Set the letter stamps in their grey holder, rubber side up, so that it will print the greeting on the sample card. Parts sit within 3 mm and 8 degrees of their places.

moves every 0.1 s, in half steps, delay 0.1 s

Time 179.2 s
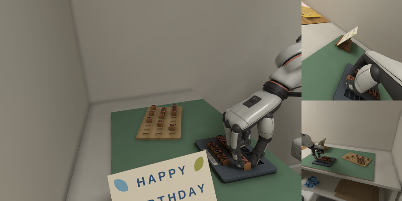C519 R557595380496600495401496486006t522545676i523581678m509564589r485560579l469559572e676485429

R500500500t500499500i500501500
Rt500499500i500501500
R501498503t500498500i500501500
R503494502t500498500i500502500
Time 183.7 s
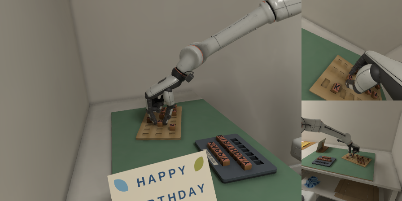C519 R501596458497600501401497515006t521545677i522584679m509562605r486557593l470556584e629492433

R503492499t501517495i502483494m500500495r500500496l501500496
R503482499t502519494i503483494r500500496
R509462496500508500500t502519494i503482494m500500495r500500496l501501496
R516450493498516499500t502520494m500500496r500500496l501501497
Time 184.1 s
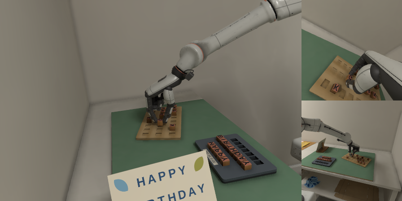C519 R501595458497600501401496515005t521546676i523582678m509562601r486557590l470556581e629492433

R522458485498526499500m500500496r500501496l501501497
R529476482497534498500m500500496r500501496l500501497
R532486479497538498500m500500496r500501496l500501497
R534486480497540498500m500500496r499501496l500501497
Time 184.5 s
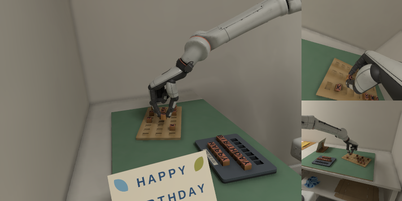C519 R505587455497600499406497533005t521546676i523583678m509562596r486558585l470557577e636489430

R538492477497546498500m500500496r499501496l500501497
R541496475497550498500m500500496r499501497
R543500471497554498500
R550500468497562498500m500501498r500502499l500501499
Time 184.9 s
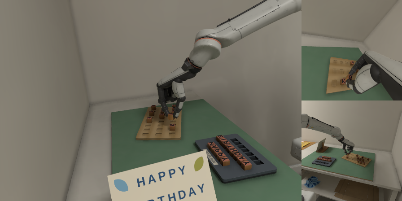C519 R514585450496600497425499566005t521546676i523583678m509563591r486559580l469559573e642487426

R563502462494578499500
R573500456493588501500
R577500451493594501500
R576502453496594500500
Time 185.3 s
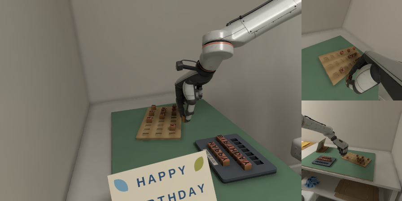C519 R527585441490599495475502597005t521546676i523583678m509564589r486560580l469560572e644487422

R577504451496596500500t503519495r499501499
R576504450495592502500
R579504448495596502500
R577504449496596503500
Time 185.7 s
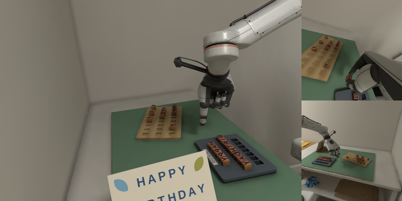C519 R543585431483599502545506589005t522547677i523583678m509564589r485561579l469560572e640488419

R574504449498594503500
R573506451498590503500
R565510456499582502500
R551514466498564499500
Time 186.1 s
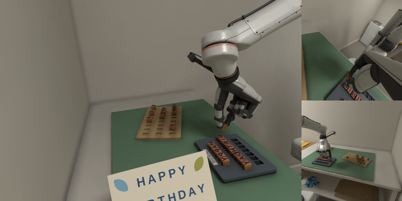C519 R558585421482597514590511541005t522547677i523583678m509564589r485561579l469560572e637489417

R529512482497536498500
R516508493497516498500
hold
hold
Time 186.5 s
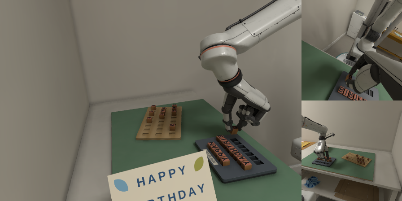C519 R564587417486597518598511518005t522547677i523583678m509564589r485561579l469560572e636489417

hold
hold
hold
R502512501497502501500
R502522501496504503500
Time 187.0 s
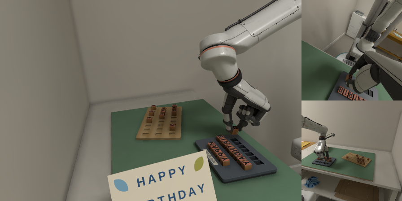C519 R564588417486598517598511518005t522547677i523583678m509564589r485561579l469560572e636489417

R502522501t504519494
R502516501
R502512501
R502508501
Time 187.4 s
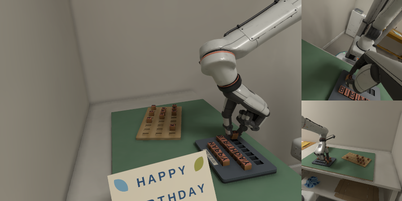C519 R564592417486598516598512516005t523547677i523583678m509564589r485561579l469560572e635490417

R505504498
R508502498497500498500
R503502502487500490500
R495502509478500481500
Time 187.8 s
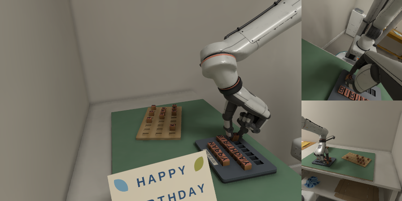C519 R565594416486598515598511516005t523547677i523583678m509564589r485561579l469560572e635490417

R490506515472500476500
R491506516471500477500
R494504510483500486500
R498502503497500496500
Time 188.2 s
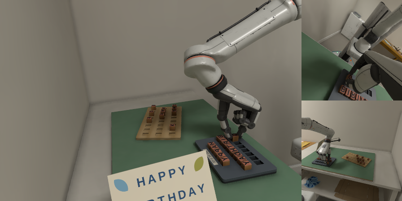C519 R564595417501600496599499515005t523547677i523583678m509564589r485561579l469560572e627493420

hold
hold
R501498503
hold
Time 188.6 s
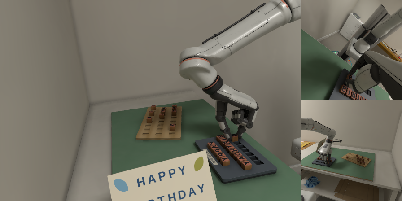C519 R563595417503600495599498515005t523547677i523583678m509564589r485561579l469560572e625494420

Rt502514496i501487496
R502500501t501505499i501495499
Rt500499500i500501500
Rt500498500
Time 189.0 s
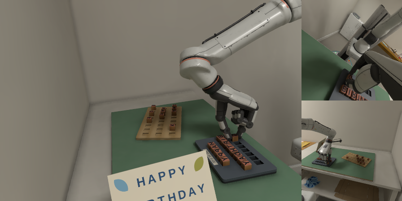C519 R563595418503600495599498515006t522547677i523584679m509564589r485561579l469560572e625494420

R502498501i500502500
Rt501498500i500502500
R503494499t500495500i499507500m500499502r500499502l500499502
R504482500t500490500i499512499m500501505l501497506
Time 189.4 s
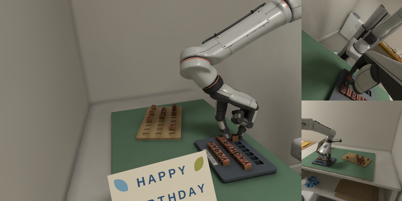C519 R563595418503600495599498515009t522544677i523586679m509564589r485561579l469560572e625494420

R505472503500498500500t499490500i498512500m500499506r500497509l501498505
R502472508500492500500t500494500m500496507r500498506l501497507
R493478517503480499500i499503500m500498509r501496506l500500504
R476478535503454499500m500501506r501498505l500500504
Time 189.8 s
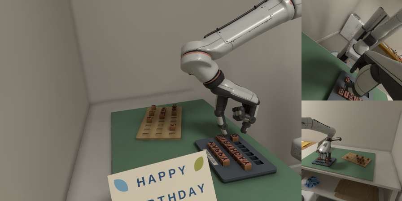C519 R564591418503600495599498516024t522535677i522598678m509563595r485558585l469557577e627493420

R464478553503430499500m500502505l501500502
R455484564502414501500m500500503r500500503l501500502
R452492570503406502500i500499500m500500503r500501502
R450496573505404503500t499500500l500499502
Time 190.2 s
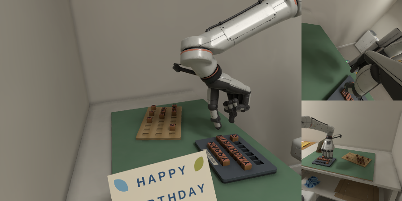C519 R557586429505600497580498560026t522534677i521600678m509562603r486556591l469557582e628492419

R450496573505404503500r499501502
R452496570504406505500
R453498568503408506500m499500501l501500501
R457498565503412506500
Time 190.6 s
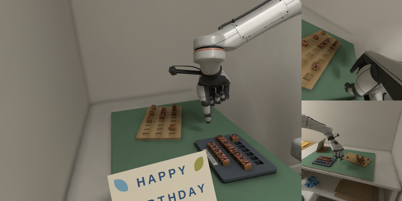C519 R547586443505600501529498596026t521534677i521599678m509562605r486557593l469556584e638488421

R458496564503416506500
R461496563501420507500
R462496561501422507500
R464496556501428507500
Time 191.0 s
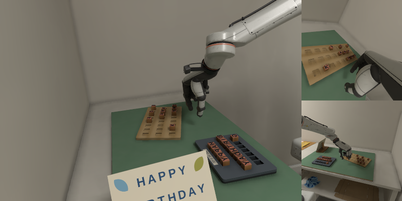C519 R536586459503600503458499591025t521534677i522599678m508562605r486557594l470556585e650486424

R473496544501444507500
R479496534501458507500
R483496527501466507500
R484498528500468504500
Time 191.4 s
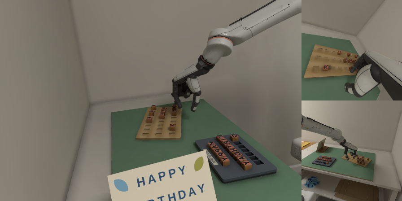C519 R530586468500600503423499564025t521534677i522599678m508562605r486557594l470556585e652485427

R483498530500466504500
R483500527500468504500
R484504528498468503500
R484506528499468502500
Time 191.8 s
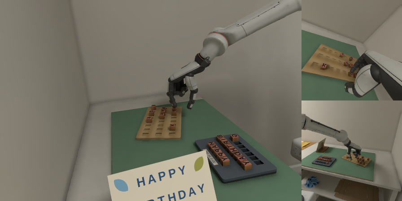C519 R526586473498600503411497545025t521534677i522599678m508562605r486557594l470556585e650486429

R484508528499470502500
R485508524498472503500
R488508518498478503500
R491508511498486503500
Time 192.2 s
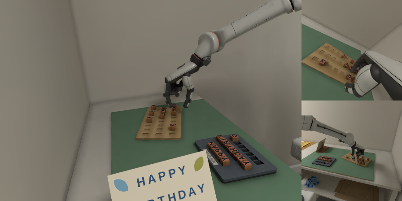C519 R523588479498600502403498523025t521534677i522599678m508562605r486557594l470556585e644487434

R497504505
hold
hold
hold
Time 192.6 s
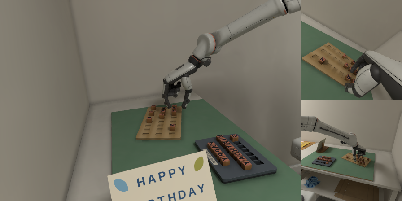C519 R521589481496600500401496514025t521534677i522599678m508562605r486557594l470556585e642488436

R501500498
hold
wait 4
R504498497
hold
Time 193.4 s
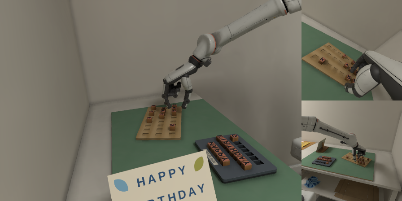C519 R521589481496600500401496514025t521534677i522599678m508562605r486557594l470556585e642488436

hold
hold
R494508503t501506500i500494500
R484518507501502498500
R485526506t500505500i500494500
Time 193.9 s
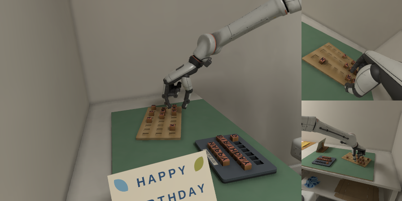C519 R521590481496600500401496514024t521534677i522598678m508562605r486557594l470556585e641488436

R492524502t500504500i500494500
R496516503t500504500i500494500
R500510500t500504500i500494500
R501504498t499505500i500493500
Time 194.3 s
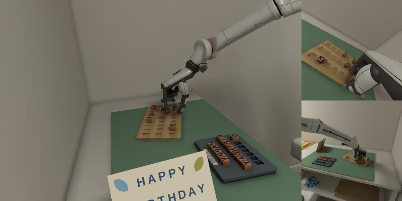C519 R518595482497600501401497515014t522541677i522591679m508562605r486557594l470556585e637490438

R501502498t499505500i500493500
Rt500505500i501493500
Rt500501500i500497499
Rt501508498i501491497m500500498r500500498l500500498
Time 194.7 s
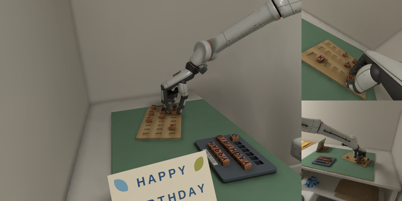C519 R518596482497600501401497515006t521545677i522585679m508562605r486557594l470556585e637490438

R503498499t501515495i502484494m501499495r500500496l501500496
R503492499t502520493i503481493m501500495r500500496
R503482499t502519494m500500495r500500496l501501496
R506462494499506502500t502520494i504480493m500500495r500500496l501501496
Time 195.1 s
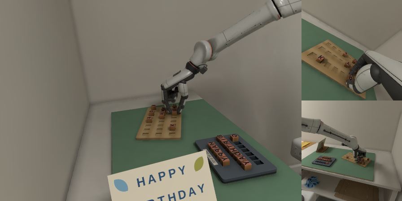C519 R518596482497600501401497515005t521546677i522583678m509562602r486557591l470556582e637490438

R510450485497516501500r500501496
R516458475498526499500i503480493m500500496r500501496l500501497
R521476470497532496500m500500496r500501496l500501497
R522488469497534498500
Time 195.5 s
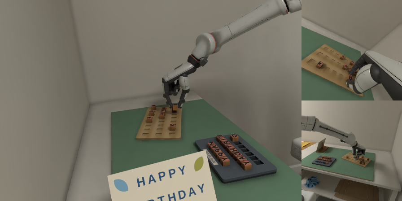C519 R520588479496600500404497526004t521547676i523583678m509562597r486557586l470557577e643488434

R522488469498534499500t502519494m500500496r500501496l500501497
R521490466498536499500m500500496l500501497
R521494466497538498500
R525498463497540498500m500501497r499502498
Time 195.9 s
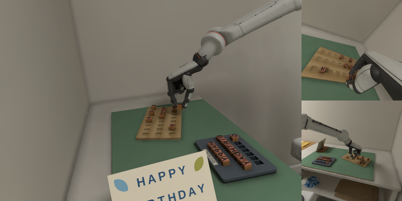C519 R524585473497600499412498547005t521546676i522583678m509562593r486558582l469558574e649486429

R525500463497540498500
R524500465497538498500
R531502457497548498500m500501500r500502499
R540500444496562500500
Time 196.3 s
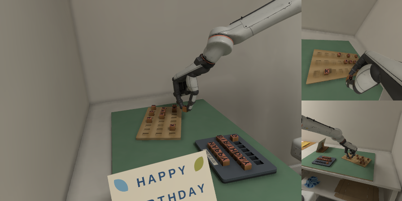C519 R529585465495600496432500573005t521546676i522583678m509563589r485560580l469559573e653485426

R545500436496574500500
R550502427493584501500
R555504418493590501500
R558504413493594501500
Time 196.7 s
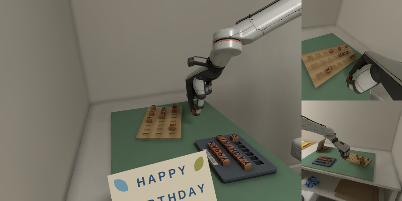C519 R538585452490599496479502598005t521546676i522583678m509564589r486561579l469559572e653485424

R558504413494594503500
R558504416494594503500
R558504416495594502500
R557502415496594503500
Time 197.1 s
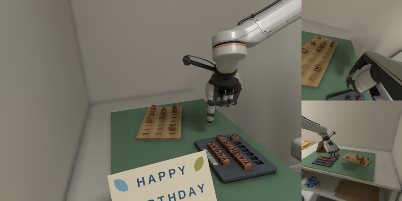C519 R548585436483599501540505592005t521546676i522583678m509564589r486561579l469559572e645487420

R555504414496592503500
R550510422496584503500
R542514436499570502500
R527512460498542499500
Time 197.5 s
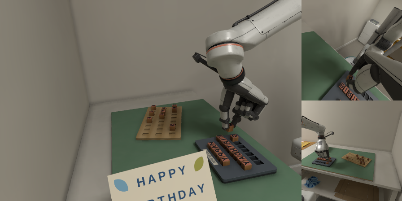C519 R560585418483598513589510545005t521546676i522583678m509564589r486561579l469559572e638489416

R514510483497520498500
R505506496
hold
hold
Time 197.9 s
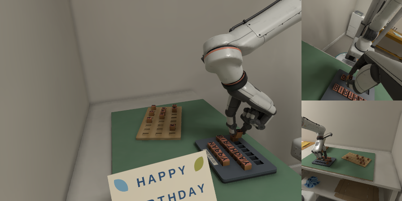C519 R565588411486597518598510519005t521546676i522583678m509564589r486561579l469559572e636489415

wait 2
R502498501
hold
R501498503
hold
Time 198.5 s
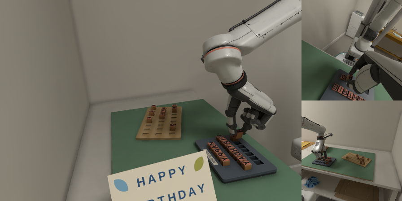C519 R565588411486598517598510519005t521546676i522583678m509564589r486561579l469559572e636489416

hold
R501500503500502500500
R502502505500504500500
R502506505499504502500
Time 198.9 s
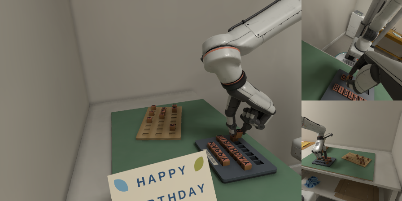C519 R565588412487598517598510518005t521546676i522583678m509564589r486561579l469559572e636489416

R502512505
R503516504
R502516501
R502514501
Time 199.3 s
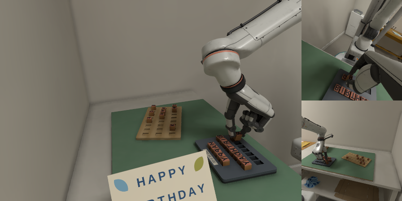C519 R565590412486598517598511517005t521546676i522583678m509564589r486561579l469559572e635490416

R502512501
R502508501
R505504498
R508502498498500499500
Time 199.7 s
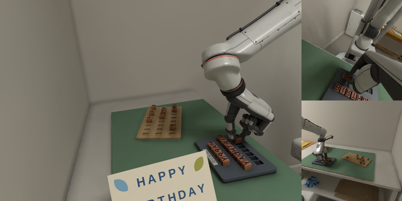C519 R565593412486598517598511516005t521546676i522583678m509564589r486561579l469559572e634490416

R503502502490500490500
R495504509479500479500
R491506516471500475500
R491506516471500477500
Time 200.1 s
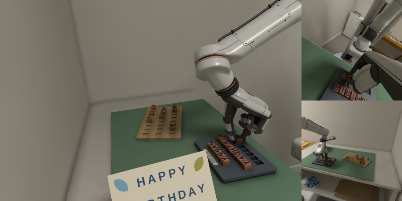C519 R565594412493599510599505516006t521546677i522582678m509564589r486561579l469559572e631491416

R493506512483500486500
R497506505497500496500
hold
hold
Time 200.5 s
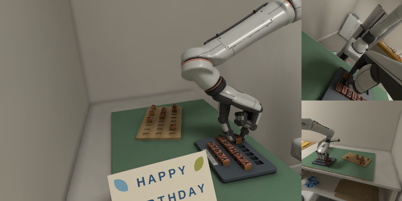C519 R564594413504600497599497515006t521546676i522582678m509564589r486561579l469559572e625494418

hold
R501498503t504520494i503481493
R501492503
R500484500
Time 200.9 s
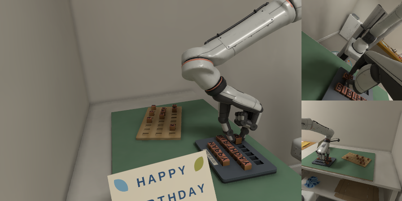C519 R564594413504600497599497516006t521546676i522582678m509564589r486561579l469559572e625494418

R500478500
R503478499502500501500
R504482500507500504500
R505484496513500510500
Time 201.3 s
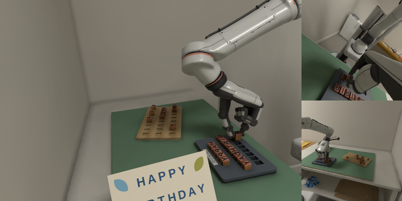C519 R564590413503600497599497516006t522546676i522582678m509564589r486561579l469559572e627493418

R507484492518500517500
R507488492521500521500
R508496493520500518500
R505500496514500512500
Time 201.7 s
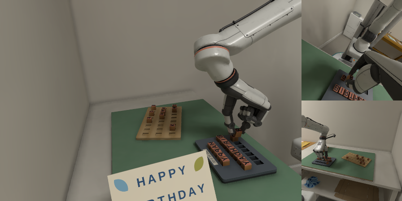C519 R564588412491599512598507516006t522546676i522582678m509564589r486561579l469559572e633490417

R503498499508500507500
R502498501
hold
hold
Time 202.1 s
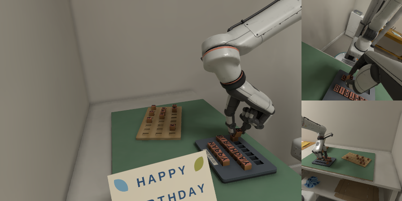C519 R565588412487598518598511517006t522546676i522582678m509564589r486561579l469559572e636489416

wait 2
R503498502498500499500
R505498503495500497500
R508498507490500494500
R510498510485500490500
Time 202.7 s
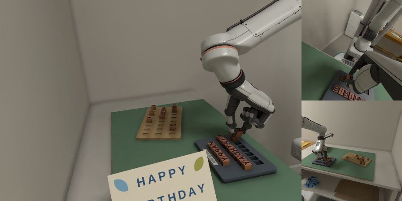C519 R565588412488598515598509516006t522546676i522582678m509564589r486561579l469559572e636489416

R511498513480500487500
R513502514478498486500
R514512512480498487500
R511518509483500489500
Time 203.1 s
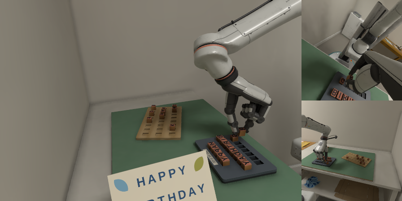C519 R568588414498600500599502516006t522546676i522582678m509564589r486561579l469559572e635490419

R506518506490500492500
R503512504
R503512502
R502514501
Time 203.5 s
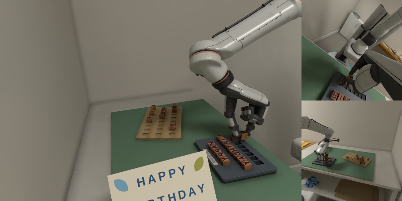C519 R570592415502600493599499516006t522546676i522582678m509564589r486561579l469559572e632491420

R502512501
R502508501
R501506503
hold
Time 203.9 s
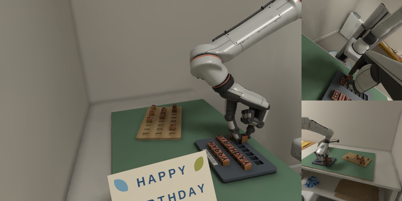C519 R570594415502600494599499516006t521546676i522582678m509564589r486561579l469559572e631491420

R502502501
hold
hold
Rt502515496i502486496
R502504501t501505499i501495499
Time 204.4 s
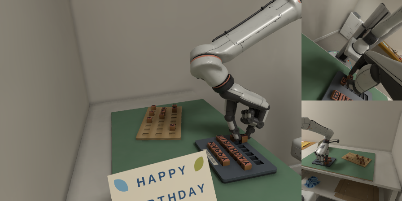C519 R570594415502600494599499516006t521546676i522582678m509564589r486561579l469559572e631491420

Rt500499500i500501500
R502500501t500498500
R502496501t501498500i500501499
R502492501t501498500i500502500
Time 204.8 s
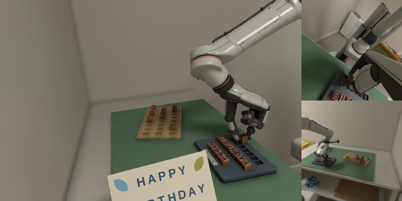C519 R570595415502600494599499516008t520544677i522584679m509564589r486561579l469559572e631491420

R503482502t501495500i499507500m500499502r500499502l500499502
R505472503t501489500i499514500m500501505
R501476503501500498500t501489500i499513500m500499507r500497509l501497507
R494486499503498499500t500495500m499498511r500498506l501499504
